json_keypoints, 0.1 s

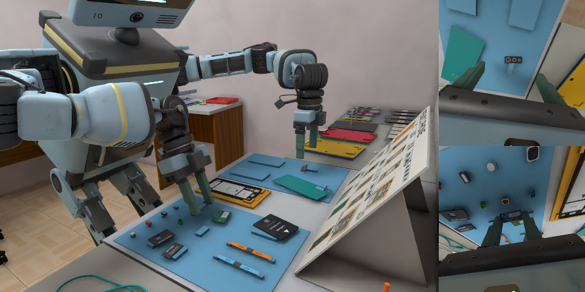R 492 -136 789, 38 -1 -92, 0 100 0, 39. L 598 230 821, 0 0 -100, 0 100 0, 100. Base. Camera 854 -558 1098, -56 77 -31, 82 58 -5
{"right": {"points": [445.6, -135.7, 899.6, 491.5, -165.8, 789.0, 491.8, -107.0, 788.7]}, "left": {"points": [598.4, 230.4, 941.3, 598.1, 290.1, 821.3, 597.8, 170.6, 821.4]}, "base": [0.0, 0.0, 0.000]}

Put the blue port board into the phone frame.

{"right": {"points": [438.5, -94.7, 906.3, 472.1, -123.0, 791.2, 472.3, -67.6, 791.0]}, "left": {"points": [598.1, 230.5, 941.3, 598.0, 290.1, 821.2, 597.8, 170.6, 821.4]}, "base": [0.0, -0.1, 0.000]}
